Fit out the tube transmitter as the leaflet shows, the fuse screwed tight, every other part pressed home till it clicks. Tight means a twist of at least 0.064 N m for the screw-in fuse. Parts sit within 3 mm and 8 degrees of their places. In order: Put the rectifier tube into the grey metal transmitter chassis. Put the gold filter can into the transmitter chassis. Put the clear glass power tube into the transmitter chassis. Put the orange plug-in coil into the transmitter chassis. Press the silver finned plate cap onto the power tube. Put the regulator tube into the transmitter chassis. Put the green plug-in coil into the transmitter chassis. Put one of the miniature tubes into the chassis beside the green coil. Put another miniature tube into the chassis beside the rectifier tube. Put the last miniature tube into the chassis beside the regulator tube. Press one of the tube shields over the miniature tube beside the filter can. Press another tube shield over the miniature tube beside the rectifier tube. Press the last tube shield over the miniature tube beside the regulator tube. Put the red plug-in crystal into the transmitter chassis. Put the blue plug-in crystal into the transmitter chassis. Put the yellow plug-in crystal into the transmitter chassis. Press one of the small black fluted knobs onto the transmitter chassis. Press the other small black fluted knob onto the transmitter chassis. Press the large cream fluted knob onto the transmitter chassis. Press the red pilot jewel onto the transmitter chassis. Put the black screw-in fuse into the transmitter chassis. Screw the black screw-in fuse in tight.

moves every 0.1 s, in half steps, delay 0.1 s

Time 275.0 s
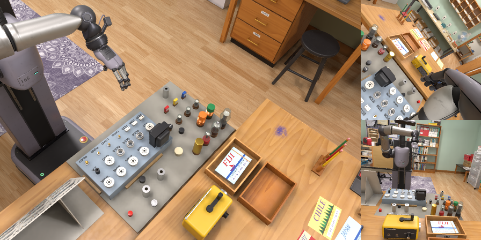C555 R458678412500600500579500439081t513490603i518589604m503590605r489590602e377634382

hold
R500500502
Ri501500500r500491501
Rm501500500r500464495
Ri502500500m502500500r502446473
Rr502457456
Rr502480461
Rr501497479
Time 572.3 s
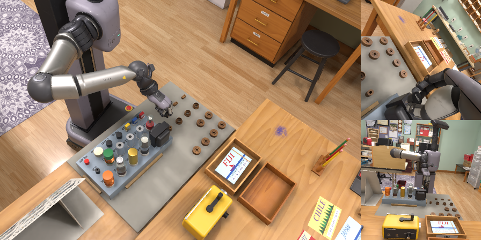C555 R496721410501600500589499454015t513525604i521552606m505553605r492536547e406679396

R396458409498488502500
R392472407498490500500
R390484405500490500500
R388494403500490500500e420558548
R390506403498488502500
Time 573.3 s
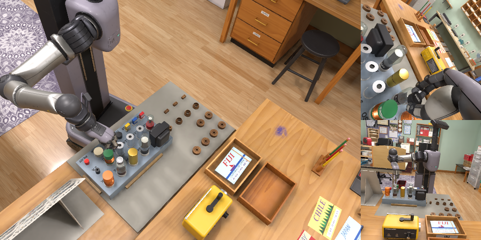C555 R451720370501600499595499468015t513525604i521552606m505553605r492536547e370701412

R448608454498494502500
R469600473
R485578489
R496552496500498500500
R500528500
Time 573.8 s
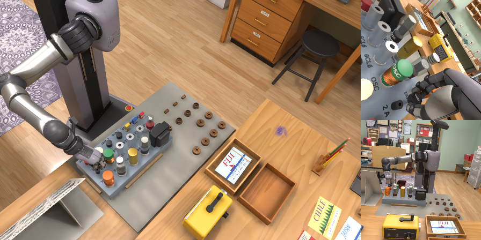C555 R442740362500600499596499472015t513525604i521552606m505553605r492536547e366705417

hold
hold
hold
R500500500504500498500
R500502500508500496500
R500506500508500496500
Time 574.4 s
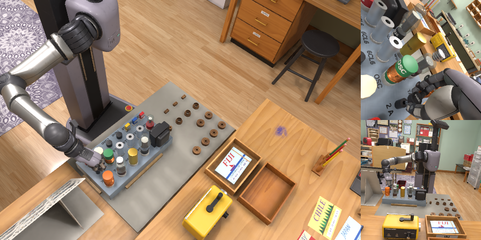C555 R442742362501600499596499472015t513525604i521552606m505553605r492536547e365706418

R502508502
R502512502
R502514502
hold
R500506500
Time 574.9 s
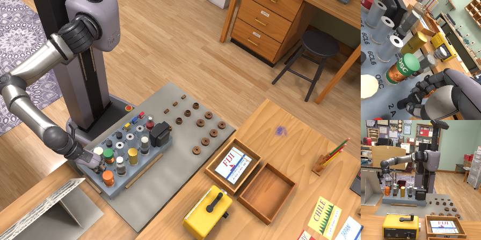C555 R442745362503600503596498472015t513525604i521552606m505553605r492536547e366706418

Re504508500
hold
hold
hold
Rt501514496i498491497
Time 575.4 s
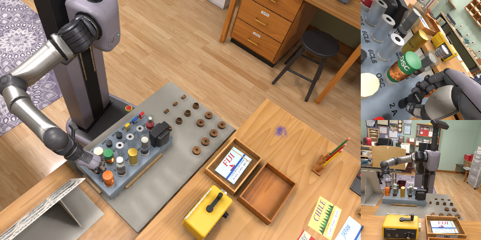C555 R442745362503600503596498472015t513525604i521552606m505553605r492536547e366707418

R502502502
R502508502
R502512502
R500514502
R500510502498522502500
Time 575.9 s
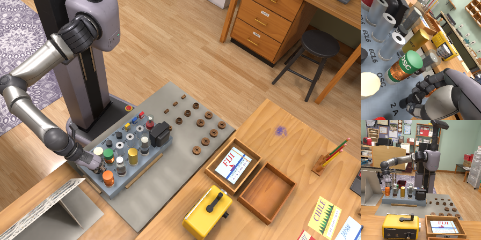C555 R442746362503600503596498472015t513525604i520552606m505553605r492536547e366707418

R500506502496560506500e483496517
R502502502496596508500
R502502502496618506500e490498508
R502502502498630502500
R502502502498636500500
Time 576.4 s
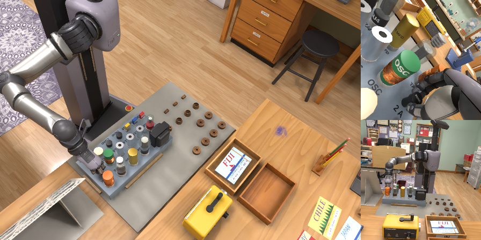C555 R442748362499600501575501434015t512525604i520552606m505553605r492536547e364706420

R502500500498636498500
R502500500496626500500
R500500500496602500500
R500500500498568502500
R500500502500536502500t502508498i499494498m500496499
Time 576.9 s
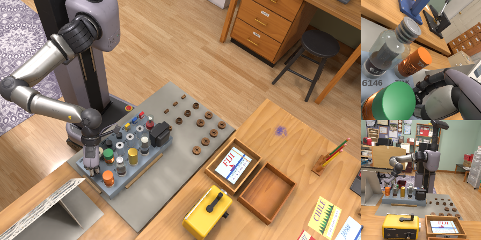C555 R442748362500600500493500400015t512525604i520552606m504553605r492536547e371703412

Rt500502500i500499500m500499500
R500500502500492500500t500499500i500501500m500501500
R500500502500466500500t500498500i500503500m500503500
R500500502500434500500t500497500i500504500m500504500e460532542
R500498502500400500500t500496500i500507500m500505500r500499501
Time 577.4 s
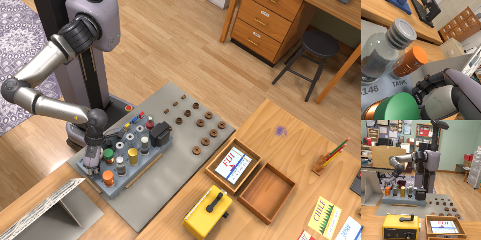C555 R442748362500600500485500401019t512523605i521554606m504554605r492536547e373702410

R500498502500378500500t501497500r500499504
R500498500498366498500t501499500i499503500r500499504
R498496498498364498500m501500500r500499505e473502529
R500496498498364496500i500499499m501500500r500499505
R502494496498378496500t500506500i500493499m501495500r500499505
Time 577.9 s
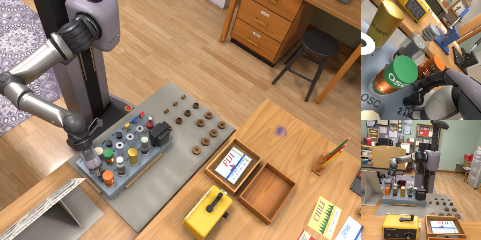C555 R442748362499600501563502423027t512520605i520560606m505559605r492535551e364706420

R502494498498408496500m500495500r500500503
R504494498498440496500m500495500
Rt501500500i500501500m500494500
R502498502498490500500m500494500
R500500502500502500500t500504499i500499500m500499499
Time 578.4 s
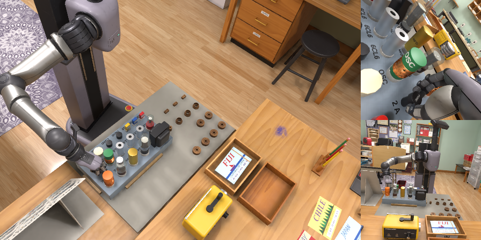C555 R442748362501600500597499474019t513523605i520555605m505553606r492534556e366705417

R500500502500522502500t500510497i499495499m500497497r500500498e494506508
R500502502500560502500t500511497
R502500504500596502500t500508498r500500497e483508521
R502500504500620500500t501509498m499496499e489514517
R502498502498630498500t502510498i500495499m499494499r500500498
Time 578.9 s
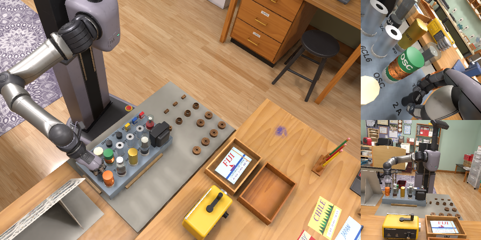C555 R441748362499600501582501442017t512525604i520554605m506554605r492534553e364706420

R502498502498636498500t503512497m499493498r500500498
R504498502498636498500t503513496i499493498m500492497r500500498
R504498500496626500500r500500498
R504498500496604500500t502513496r500500498
R504498500496570502500r500500498
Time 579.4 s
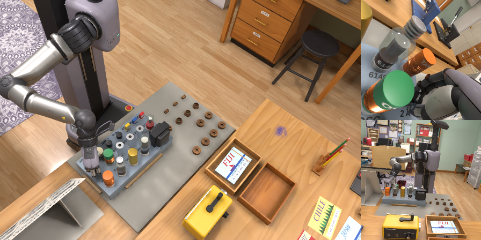C555 R441748362500600501509501400016t512525604i520554605m505553605r492534551e369705414

R502498500498538502500t502509498i499496499m500495498
Rt501502500i500499500m500499500r500500501
R502498500500496500500t501499500i500501500m500501500
R502498502500468500500t501498500i500503500m500503500e481520521
R502498502502438500500t501497500i500504500m500504500
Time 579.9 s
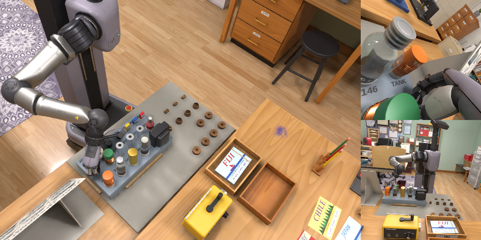C555 R442748362500600500479500402018t511523605i520554605m505554606r492534550e374702409

R502498502502404500500
R500498502500392500500m500503500r500500501
R498496500496420498500i500501500r500500503
R498496498496458498500r500500504
R500498500t501499500
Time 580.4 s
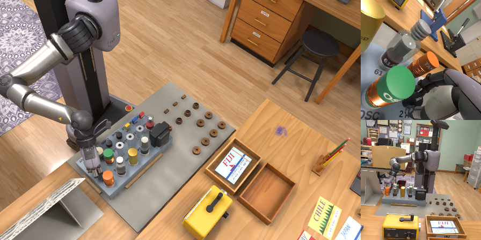C555 R442748362500600500536500407025t512520605i520558605m505558605r492534551e366707418

Rr500500502
hold
Rr500500501
hold
hold
R502500502
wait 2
R502500502500454502500e492502508
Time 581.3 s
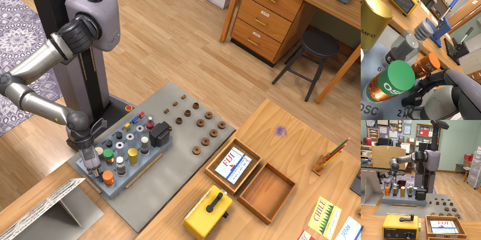C555 R442748362500600500542499409026t513520605i520559605m505559605r492534555e365707419

R502500502500410502500
R500500500500380500500
R500496498500376498500t500505500i500496500m500495500e508496490
R502494498498400496500i500495500
R504494500498430496500t500505500i500495500m500495500
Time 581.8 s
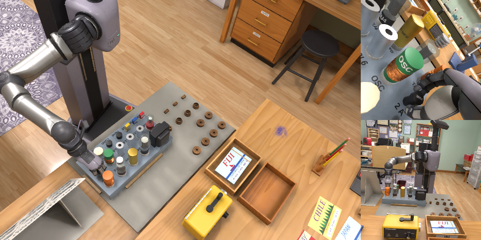C555 R441748362499600501591501460020t513523605i520556605m505555605r492534555e365706419

R502498502498462498500t500505500i500495500m500494500
Rt499500500i500495500m500497500
R502500502500498500500t500504499i500499500m500498499
R500500502500512500500t500510497i499497498m500496497r500500499
R500500502500548502500t501516495i499495498m500494497r500500497
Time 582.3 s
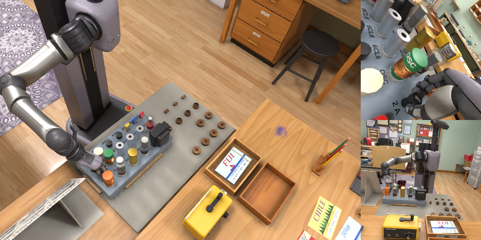C555 R442748362500600500596500473017t513523605i520553606m505553605r492534555e366706418

R500500502500586502500t501516495i499494498m500493497e483504521
R502500502500616500500i499493498
R504500502500628498500m499492497r500500498e502514504
R504500502498636498500t502514496r500500498
R504498502498638500500r500500498
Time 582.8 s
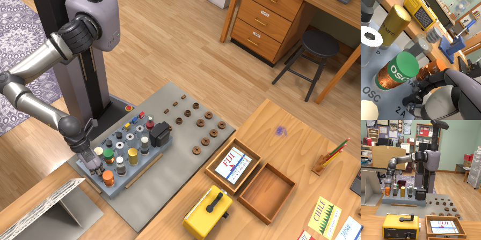C555 R442748362499600501551501414015t512525604i520553605m505553605r492534551e365707419

R504498500498630500500
R502498500496614500500t503514496r500500498
R502498500496580500500
R502498500498548502500t503511497i499495499m500494498
R502498502500520502500t501505499i500498499m500498499
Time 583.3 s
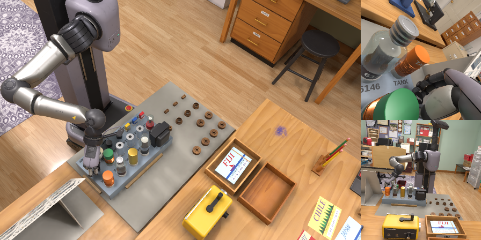C555 R442748362500600500483500401015t512525604i520553605m505553605r492534549e373703411

R502498502500502502500t500499500i500501500m500501500r500500501
R502498502500476500500t500498500i500502500m500502500
R502498502500448500500t500497500i500503500m500503500
R500498502500414500500t500496500i500504500m500504500e450534552
R498498502500384500500t500497500
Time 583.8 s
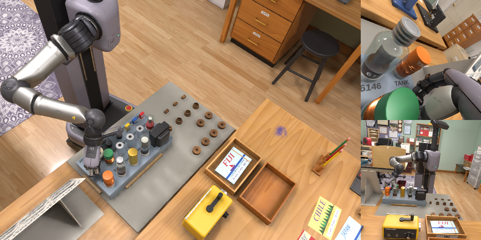C555 R442748362500600500496500400022t511522605i520555605m504556605r492534550e372703411

R498498500500368500500r500500502
R498498500498364500500t501500500i500501500r500500504e466506538
R500496498498364498500t501500500i500501500m501501500r500500504
R500496498498370496500t501505500i500497500m501496500r500500504
R502496496498396496500t501506500i500495500m501495500
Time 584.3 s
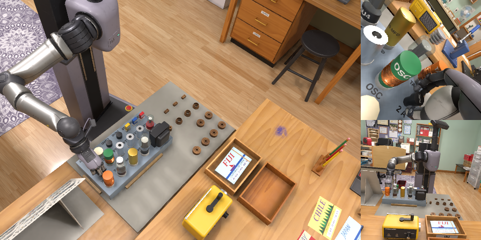C555 R442749362498600501578502438026t512520605i520558605m505559606r492534554e364707420

R504494498498426496500m500494500e517502483
R504496500498460498500t500505500i500495500m500494500
R502498502t500500499i500495500m500494500
R500500502500498500500t500504499i499499500m500498499
R500500502500510500500t500510498i499498499m500497498r500500499
